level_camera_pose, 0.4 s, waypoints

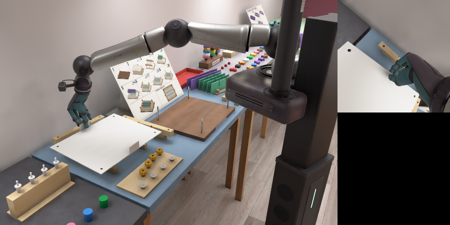R -323 586 1097, 35 91 -20, -79 40 46, 2, tips 16 37 124, 21 53 125, 4 53 125, -12 50 121, -28 49 109. Base. Camera 1524, 0 44 90, 100 -1 0
R419646524535591480421540546002t500500500i500500500m500500500r500500500l500500500 B500500500

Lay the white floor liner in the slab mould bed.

R420641524536591480421541546000t500515495i499494497m500495498r499499500l500501500
